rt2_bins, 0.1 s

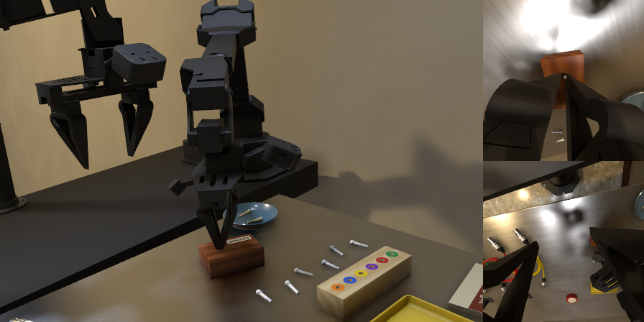R 284 -27 177, 0 -1 -100, 0 100 -1, 66. L 384 67 43, 1 0 -100, -66 75 -1, 6. Camera 840 -360 351, -66 69 -30, 74 68 -6

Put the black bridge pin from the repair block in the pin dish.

0 128 128 128 128 128 128 0 128 128 128 128 128 128 255
